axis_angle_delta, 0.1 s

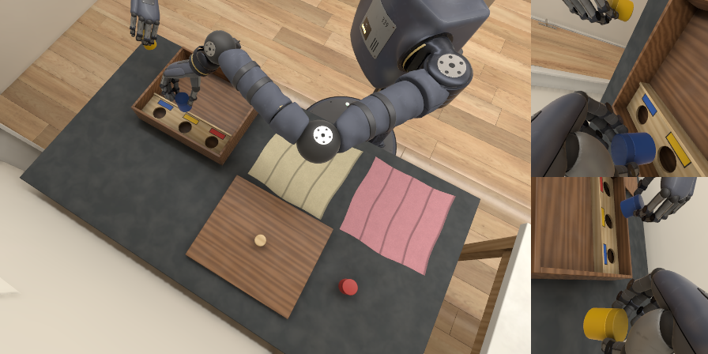R 745 -237 136, 49 1 -87, -2 100 1, 33, tips 15 23 124, 21 71 126, 4 70 126, -12 64 122, -27 65 109. L 678 11 137, 35 33 -88, -68 74 0, 33, tips 16 -21 125, 22 -69 125, 4 -68 125, -12 -63 122, -28 -64 109. Base. Camera 583 542 870, -9 -31 -95, -97 26 1

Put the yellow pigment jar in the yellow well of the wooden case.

right position: -0.1 -0.1 0.1; rotation: 0.30 -0.95 -0.03 0.2; gripper: 1.8; thumb: 0.1 1.7 -0.4; index: -0.1 -1.0 -0.2; middle: 0.0 -0.7 -0.2; little: 0.0 0.0 0.0
left position: -0.2 -0.1 0.1; rotation: 0.43 -0.90 -0.03 0.1; gripper: 1.8; thumb: 0.1 -1.8 -0.4; index: -0.1 1.0 -0.2; middle: 0.1 0.7 -0.2; ring: 0.0 0.0 0.0; little: 0.0 0.0 0.0
base: 3.0 0.0 1.9
